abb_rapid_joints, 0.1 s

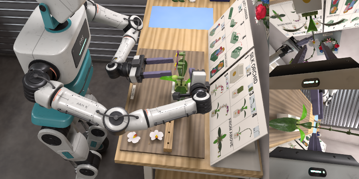R joints 77 17 -68 44 137 -76 12, 590 33 209, -14 93 -35, 1 35 94, 0. L joints 54 24 -100 121 -52 -100 90, 496 48 211, 98 -2 21, 2 100 1, 67. Torso joints 380. Base. Camera 549 -896 1149, -15 64 -75, 99 16 -6
T_ROB_R: MoveAbsJ [76.7,16.8,-68.3,44.1,136.6,-76.5,12.0], vmax, fine, tool0;
T_ROB_R: g_MoveTo 0.0;
T_ROB_L: MoveAbsJ [54.4,24.3,-99.6,121.3,-52.5,-99.6,89.8], vmax, fine, tool0;
T_ROB_L: g_MoveTo 66.8;
Set_torso [379.7];
Set_base [0.0,0.0,0.0];

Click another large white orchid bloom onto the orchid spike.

T_ROB_R: MoveAbsJ [78.2,17.7,-68.9,38.0,136.3,-82.1,10.1], vmax, fine, tool0;
T_ROB_R: g_MoveTo 40.0;
T_ROB_L: MoveAbsJ [51.7,26.1,-96.1,128.2,-51.8,-98.2,87.7], vmax, fine, tool0;
T_ROB_L: g_MoveTo 26.8;
Set_base [0.0,0.1,0.0];
